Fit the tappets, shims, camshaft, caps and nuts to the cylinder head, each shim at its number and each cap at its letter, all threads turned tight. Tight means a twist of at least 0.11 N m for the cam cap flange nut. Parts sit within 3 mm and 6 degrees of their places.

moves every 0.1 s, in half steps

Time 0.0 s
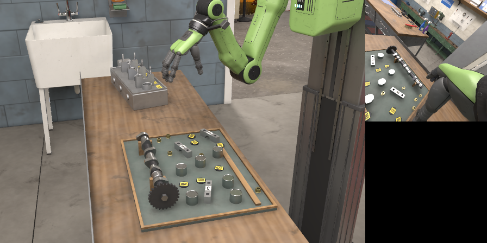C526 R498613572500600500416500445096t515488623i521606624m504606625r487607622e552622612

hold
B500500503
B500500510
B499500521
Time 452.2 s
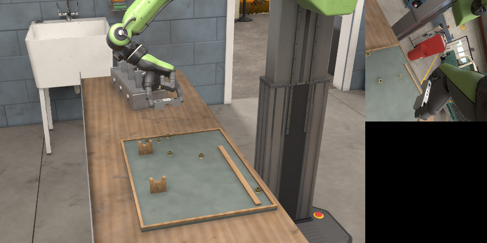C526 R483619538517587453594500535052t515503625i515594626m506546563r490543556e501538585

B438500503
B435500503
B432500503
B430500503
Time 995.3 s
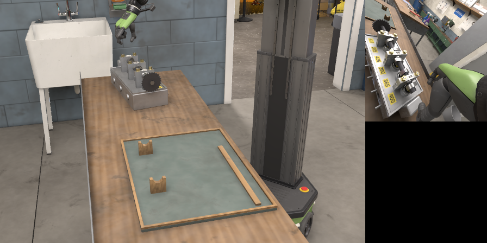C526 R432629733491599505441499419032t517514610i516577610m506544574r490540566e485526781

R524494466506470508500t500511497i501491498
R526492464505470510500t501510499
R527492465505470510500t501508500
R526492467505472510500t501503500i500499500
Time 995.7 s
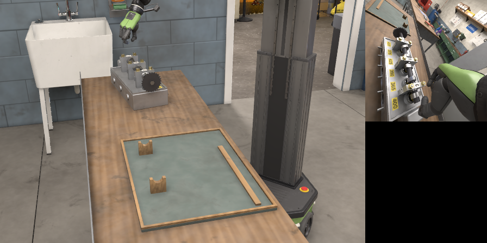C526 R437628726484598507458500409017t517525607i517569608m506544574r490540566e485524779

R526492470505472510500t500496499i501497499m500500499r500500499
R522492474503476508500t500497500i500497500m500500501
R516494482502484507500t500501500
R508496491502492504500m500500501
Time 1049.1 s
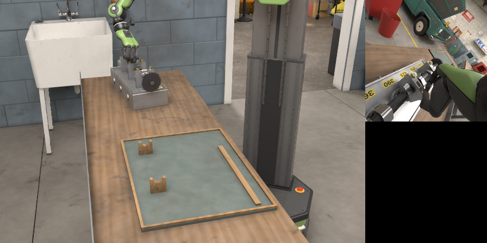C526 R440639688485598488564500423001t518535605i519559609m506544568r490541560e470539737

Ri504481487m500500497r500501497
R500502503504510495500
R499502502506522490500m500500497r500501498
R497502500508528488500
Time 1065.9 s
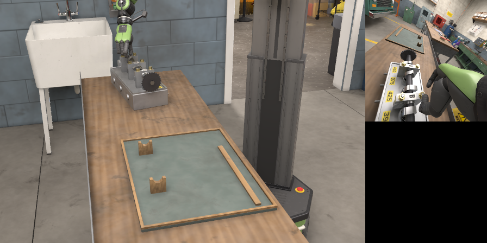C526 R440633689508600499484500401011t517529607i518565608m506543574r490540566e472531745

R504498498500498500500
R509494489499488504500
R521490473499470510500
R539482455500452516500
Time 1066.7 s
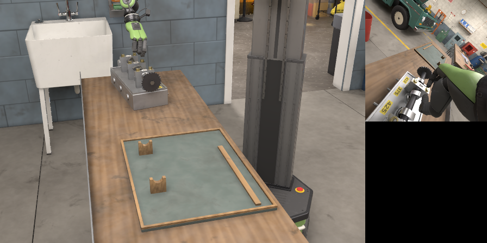C526 R454627674491599496544500410011t517529607i518565608m506543574r490540566e470522733

R560480464492440512500
R542488478493458508500
R522494490497480503500
R507498495499494502500
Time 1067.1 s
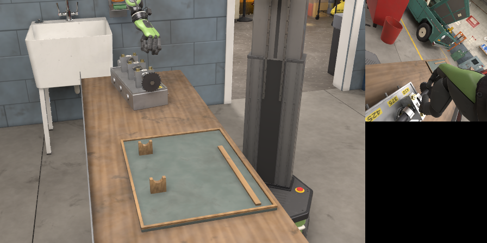C526 R463624668487598488571501429011t517529607i518565608m506543574r490540566e469518727

R500500500
hold
hold
R500504500
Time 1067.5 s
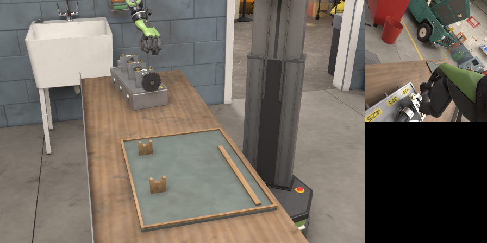C526 R463624669486598488571501429011t517529607i518565608m506543574r490540566e469518727

R501516498e500518500
R500534500e500532500
R500548500e500544500
R498554499e500546500
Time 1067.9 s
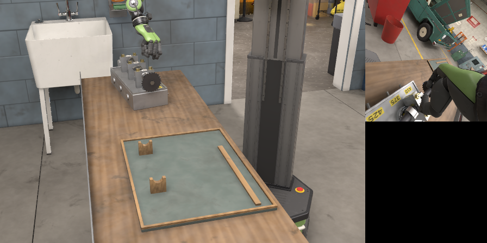C526 R464629669486598488571501429011t517529607i518565608m506543574r490540566e469524727

R500550497e500546500
R500540497e501544498
R500524497e501530498
hold
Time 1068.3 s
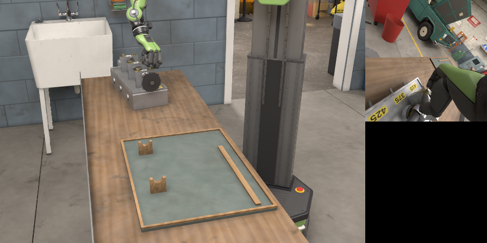C526 R463639668487598488571501429011t517529607i518565608m506543574r490540566e469533727

hold
hold
hold
hold
R499502502
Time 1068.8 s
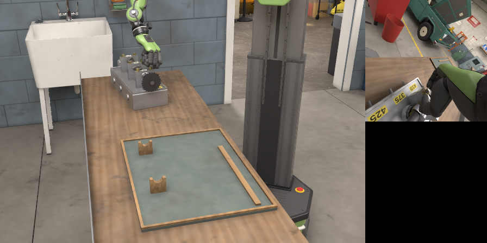C526 R463639668487598488571501429011t517529607i518565608m506543574r490540566e469533727

Rt500504500i500496500
Ri500495500
R500500500i501495500
Rt500502500i501495500
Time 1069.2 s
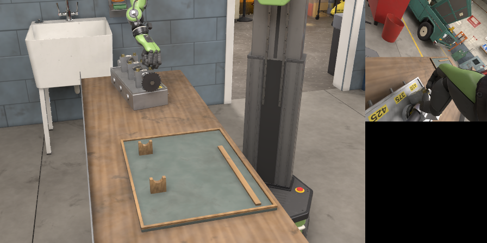C526 R463639669486598488571501429005t517533607i518561608m506543574r490540566e469533727

Ri501495500
Rt500502500i500495500
Rt500503499i500500499
Rt501502497i501496497
Rt501509494i502489493m500500497r500500497
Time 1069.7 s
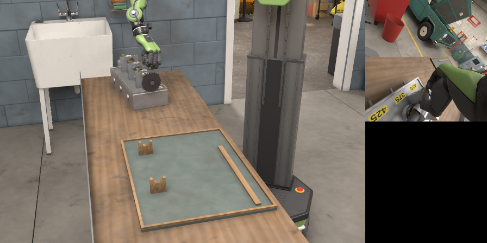C526 R463639669486598488571501429002t517534607i518559608m506543574r490540566e469533727

Rt502515491i503483490
Rt502515491i504482488m500500497r500500497
Rt502517491i504481488m500500497r500500497
Rm500500497r500500497
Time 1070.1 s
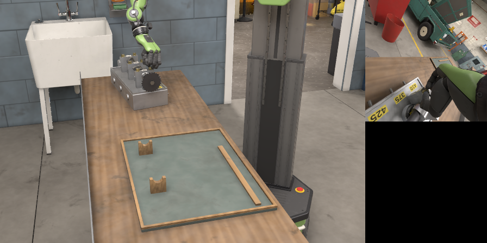C526 R463639668486598488571501429002t518535606i518559608m506543570r490540562e469533727

Rm500500497
Rm500500497r500500497
R499502502500502500500
R497502500504512495500m500500497r500501497
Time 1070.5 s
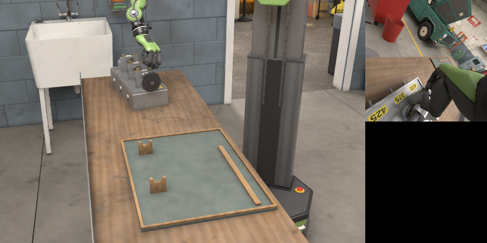C526 R463639668486598488570501429002t518535606i519559609m506544567r490541559e469533727

R497502500506522490500
R496502499508528488500
R494502500508530488500i504481487m500501498r500501499
R493502499508530488500
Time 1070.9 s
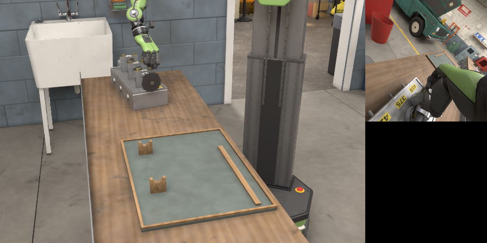C526 R463639669493600495557500418002t517535606i519559609m506544564r490542557e469533727

R493502499506528490500
R493502499504522493500m500501499r500501499
R492502501504516495500
R492502501504512495500
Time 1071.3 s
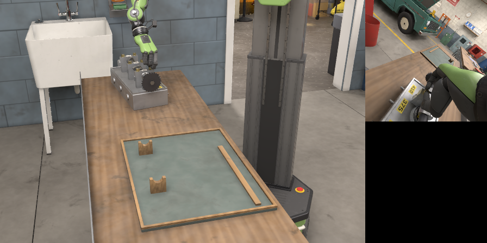C526 R464639669498600499544500410003t516535606i518559609m506545563r490543556e469533728

R492502501503512497500
R492504501501512496500
R492504501501512496500
R490504499501512496500
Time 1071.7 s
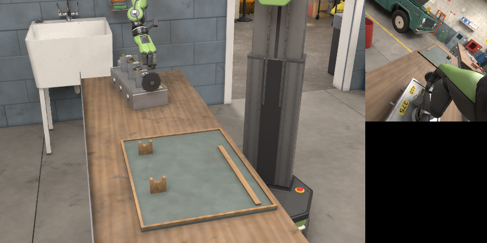C526 R464639669501600500537500407003t516534606i518559609m506545563r490543556e469534729

R490504499501512496500
R490504502501510496500
R490504502502510494500
R489504501504512495500
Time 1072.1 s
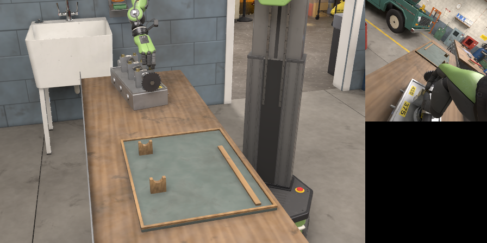C526 R464639669505600501531499405003t515534606i518559609m506545563r490543556e469534730

R489504501503512497500
R490504502501512496500
R489504501501512496500
R489504501501512496500
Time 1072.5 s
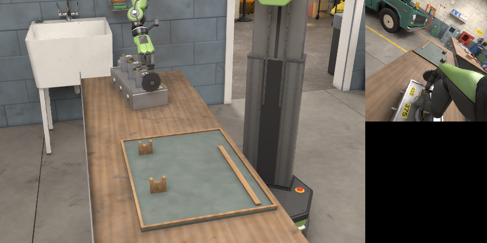C526 R464639669508600502525500403003t515534606i518559609m506545563r490543556e469534730

R490504502501512496500
R489504501501512496500
R487504502501512496500
R487504502501512496500
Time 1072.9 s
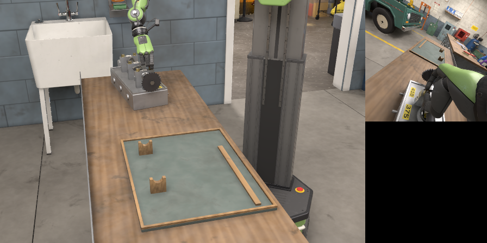C526 R464639669512599502517500402003t514534606i518559609m506545563r490543556e469535731

R487504502501512496500t507518491
R487504502501512496500
R487504502501512496500
R489504504501512496500
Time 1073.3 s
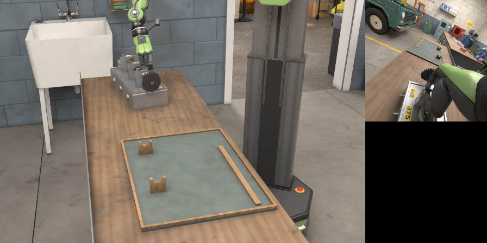C526 R464639669515599502511500401003t514534606i519559609m506545563r490543556e469536732

R489504504500512494500
R489504504500512494500
R487506502500512494500
R487506502501512496500
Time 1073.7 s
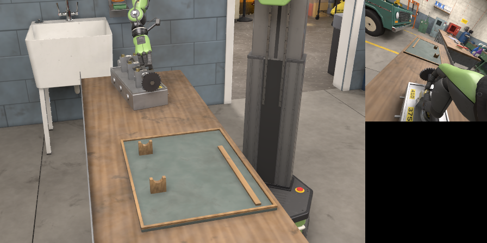C526 R464639669519598500504500400003t514534606i519558609m506545563r490543556e470536733

R488506505501512496500
hold
hold
Rt508518490
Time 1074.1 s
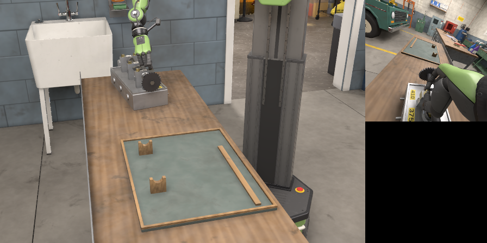C526 R464639669521598500500500400003t515534606i519558609m506545563r490543556e470537734

hold
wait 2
R488504505
hold
R488504505t502516491
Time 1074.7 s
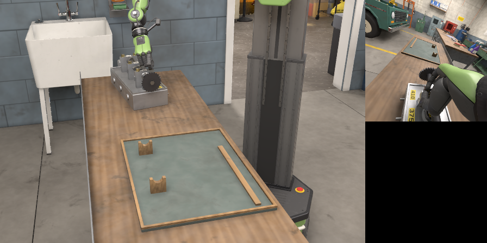C526 R464639669522598500500500400001t521536606i519558608m506545563r490543556e470537734

R490502505500502497500t500512494i503486491
Rt500504498i501495497
Rt500499500i500501500
Rt500497501i500502500
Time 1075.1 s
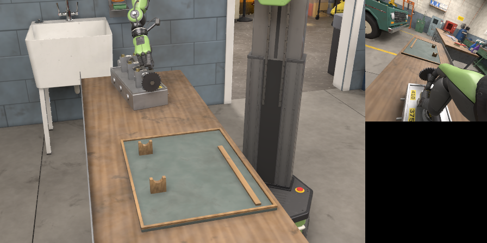C526 R464639669523597500499500400000t522537606i519558608m506545563r490543556e470537734

Rt500495501i500503500
R495502503500502500500t500494501i500503500
R499502502t498495500i499505499m500499505r500498504
Rt497497500i499505499m500498507r500499505
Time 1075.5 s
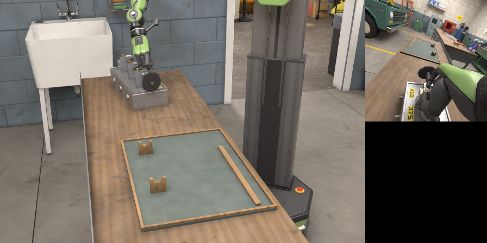C526 R463640669522597500498500400009t521531607i518563609m506545563r490543556e470537734

Rt497498499i499503499m500499508r500499505
Ri500500499m500500506r500499506
Ri500499500m500500505r500499505
Rt499500500r500499504
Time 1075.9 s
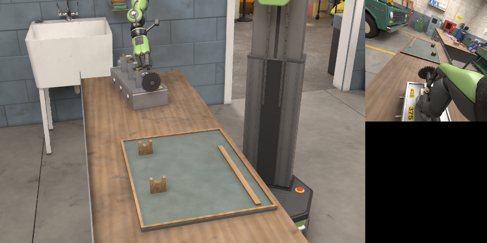C526 R463640669522597500498500400011t518529606i517566607m506544572r490541563e470537734

hold
hold
R501494498r500500501
R500482500e500484500
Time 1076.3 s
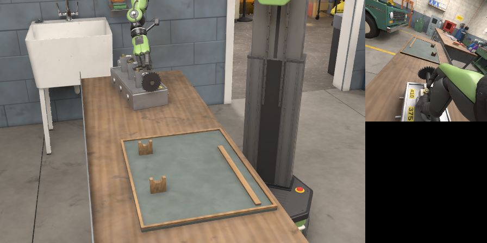C526 R463639669522597500498500400011t517529606i517566608m506543574r490540566e470537734

R500470500e500472500
R502466501e502468501
R502476501e502478501
hold
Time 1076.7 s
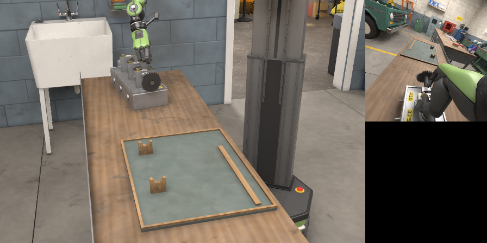C526 R463633669522597500498500400011t517529606i517566608m506543574r490540566e470531734

R500500500
hold
hold
hold
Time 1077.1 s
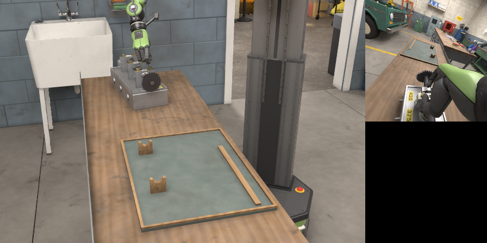C526 R463634669523597500498500400011t517529606i517566608m506543574r490540566e470531734

R501498498499498502500
R498496499499492504500
R491490498498478509500
R483484496497464516500
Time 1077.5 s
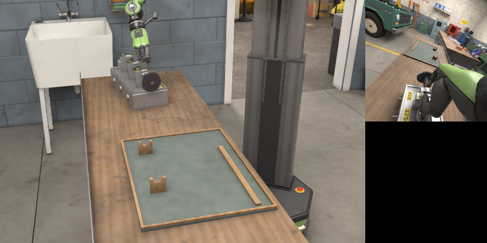C526 R462632669518598501509499400011t517529606i517566608m506543574r490540566e470530733

R477476493495450522500
R474470491491440526500
R474464488488434526500
R475462486488434526500
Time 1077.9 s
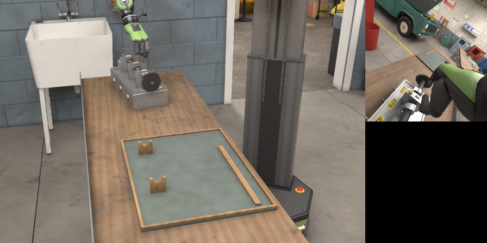C526 R455626667500600497551498414011t517529606i517566608m506543574r490540566e469525726

R476462485488438524500
R482466484489446519500
R488472487491458513500
R492482493495474509500
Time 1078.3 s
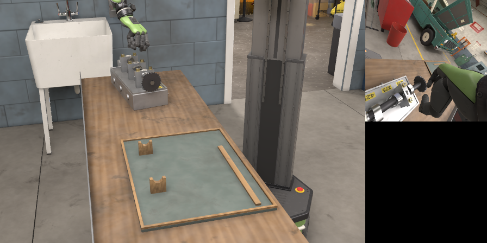C526 R452620663490599488577500436011t517529606i517566608m506543574r490540566e469521720

R497492497497488503500
hold
hold
hold
R500508500e500508500
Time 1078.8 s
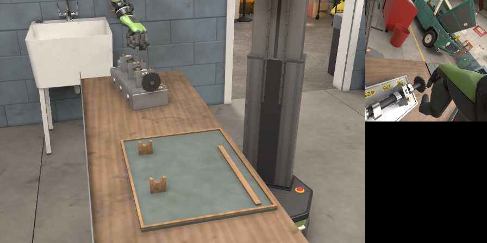C526 R451619663489598486580501440011t517529606i517566608m506543574r490540566e469520719

R500522500e500522500
R500538500e500538500
R498550499e500546500
R498558499e500548500
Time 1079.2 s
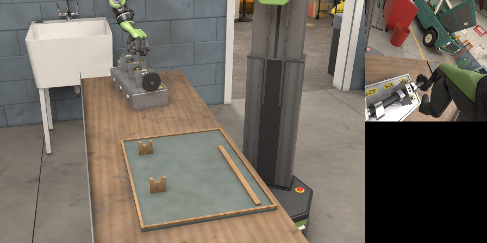C526 R451626663489598487580501440011t517529606i517566608m506543574r490540566e469527719

R500556497500500500500e500546500
R500550497e500546500
R500546497e500544500
R498536499e500544500
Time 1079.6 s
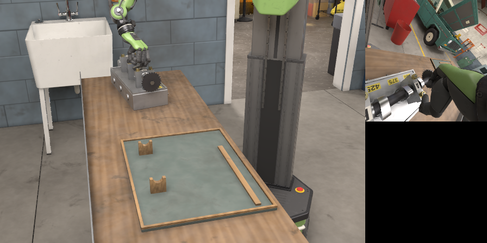C526 R451637663488598487580502440011t517529606i517566608m506543574r490540566e469538719

R498522499e500528500
R498506499
hold
hold
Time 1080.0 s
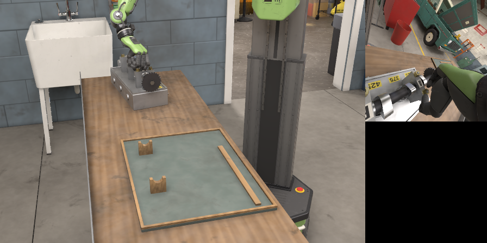C526 R451639663489598486580501440011t517529606i517566608m506543574r490540566e469541719

hold
hold
R499502502
Rt500504500i500496500
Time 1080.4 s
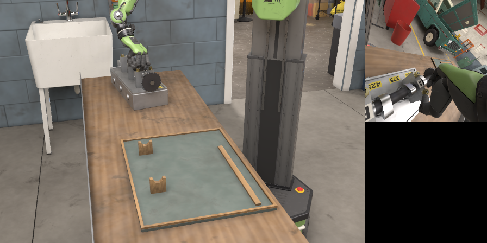C526 R451639663489598487580501440011t517529606i517566608m506543574r490540566e469541719

Ri501495500
R500500500t500504500i501495500
Ri501495500
Ri500495500
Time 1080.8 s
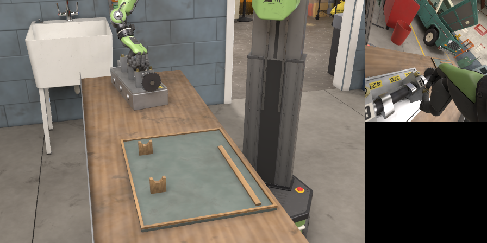C526 R451639663489598487580501440003t517533606i518560608m506543574r490540566e469541719

Rt500502500i500495500
Rt500502500i500500499
Rt501505497i502494496m500500499r500500499
Rt502511493i503488492m500500497r500500497
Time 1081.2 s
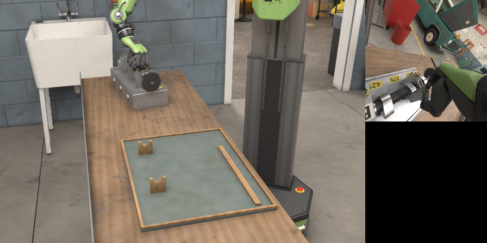C526 R451639663489598487580501440002t518535606i519559608m507544574r490540566e469541719

Rt502516490i503482489
Rm500500497r500500497
Rt501516491i501482489m500500497r500500497
Rm500500497
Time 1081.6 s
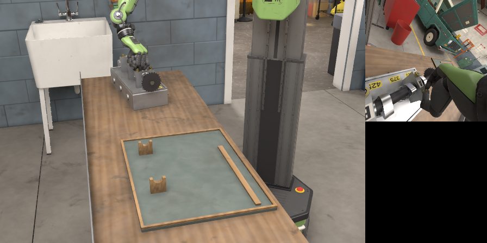C526 R451639663489598487580501440001t518535606i519558608m507544569r490540562e469541719

Rt502516490m500500497r500500497
Rm500500497r500500497
R498500499500502500500
R497500497503512497500m500500497r500501497
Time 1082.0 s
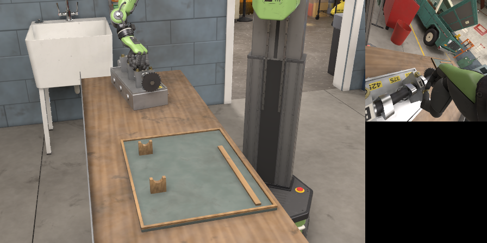C526 R451639663489599487579501439001t517535606i518558609m507544566r490540559e469541719

R496500499507522492500
R494500498511528491500
R494502498511530491500i504481487m500501498r500501499
R494502498508530491500
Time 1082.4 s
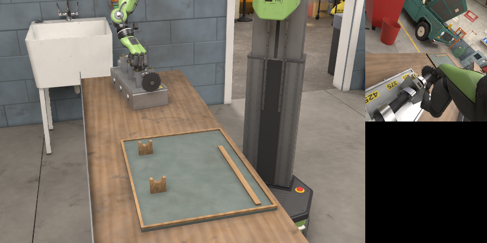C526 R451639663494600495566500425002t517535606i518558609m507544564r490542556e469541719

R493502496508528491500
R491502498507522492500
R491502498504516495500
R493502499501512496500
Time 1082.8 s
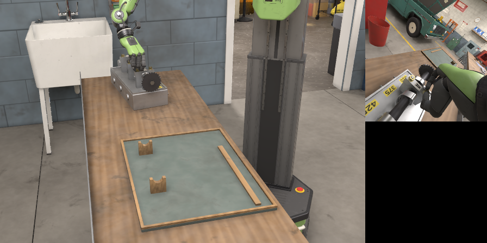C526 R451639663499600499555500417002t517535606i519558608m507545563r490542556e469541720

R493502499501512496500
R493502499503512497500
R493502499503512497500
R492502501503510497500
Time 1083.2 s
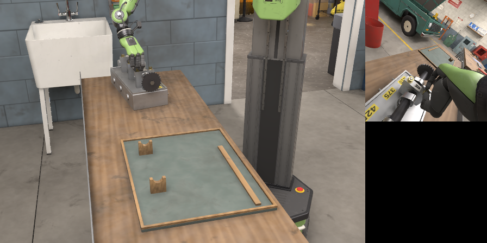C526 R451639663501600501550500413002t517535606i519558608m507545563r490542556e469542721

R492502501503510497500
R492502501503512497500
R492502501501512496500
R492502501501512496500
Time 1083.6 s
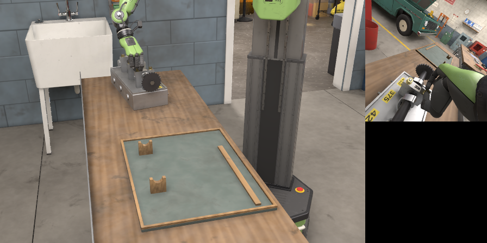C526 R451639664505600502543499410002t517535606i519558608m507545563r490542556e469542721

R490502499503512497500
R490502499503512497500
R492502501503512497500
R492502501501512496500
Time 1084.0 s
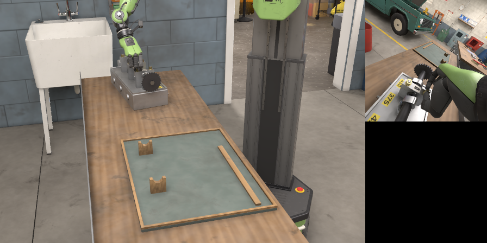C526 R451639663508600503537500407002t516534606i519558608m507545563r490542556e469542722

R492502501501510496500
R492502501503510497500
R489504501503512497500
R489504501501512496500
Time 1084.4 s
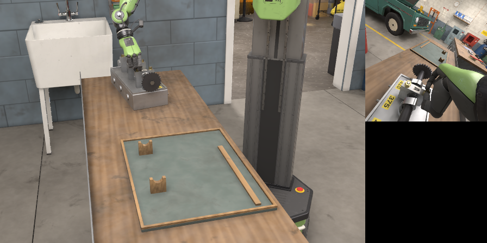C526 R451639664511599504531500405002t516534606i519558608m507545563r490542556e469542722

R490504502501512496500
R490504502501512496500
R489504501501512496500
R490504502501512496500
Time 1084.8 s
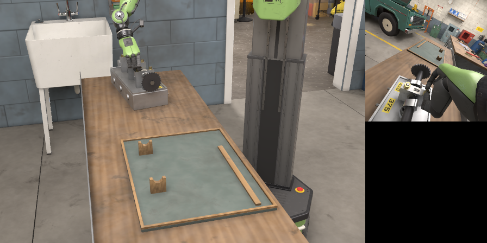C526 R451639664515599503524500403002t515534606i519558609m507545563r490542556e469543724

R490504502501512496500t506517490r499501499
R489504501501512496500
R489504501501512496500
R490504502501512496500
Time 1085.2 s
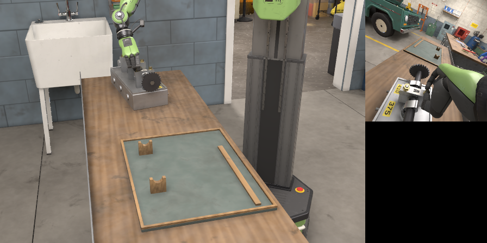C526 R451639664519598503517500401003t516534606i519558609m507545563r489543555e469544725

R490504502501512496500
R489504504501512496500
R489504504501512496500
hold
